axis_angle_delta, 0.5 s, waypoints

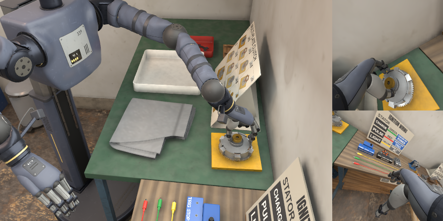R 415 -447 1052, 0 0 -100, 100 0 0, 96, tips 15 -12 123, 21 106 124, 4 106 125, -13 107 122, -28 104 102. L 731 69 932, 0 0 -100, -88 -48 0, 53, tips 14 -14 124, 23 -82 126, 6 -83 125, -10 -40 66, -22 -40 60. Camera 892 -688 1705, -39 65 -65, 87 49 -4

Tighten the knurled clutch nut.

right position: 0.0 0.0 0.0
left position: -1.0 -0.2 0.0; rotation: 0.00 0.01 1.00 19.6; gripper: 5.6; thumb: 0.1 0.4 0.0; index: 0.0 0.0 0.0; middle: 0.0 0.0 0.0; ring: 0.0 0.0 0.0; little: 0.0 0.0 -0.1
